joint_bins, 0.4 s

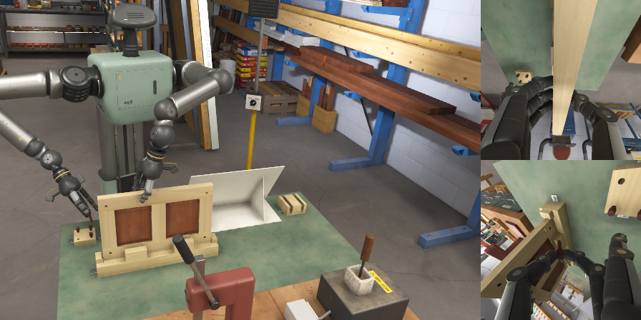R joints 55 100 -133 140 30 -18 -94, 310 -310 174, 67 28 -68, -73 38 -57, 7, tips 0 -14 144, 23 85 142, 0 10 146, -23 81 144. L joints 100 -2 -103 80 -61 19 -19, 493 -170 297, -9 -30 -95, 96 -28 0, 18, tips 0 19 145, 23 -17 147, 0 -17 147, -23 -17 147. Torso joints 932. Base. Camera 1597 -648 1033, -70 57 -44, 60 79 7

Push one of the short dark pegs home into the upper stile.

76 74 125 123 255 143 88 0 128 128 128 128 128 128 128 128 128 128 128 128 128 128 128 128 128 128 128 7 128 128 128 128 128 128 128 128 128 128 128 128 129 128 128 128
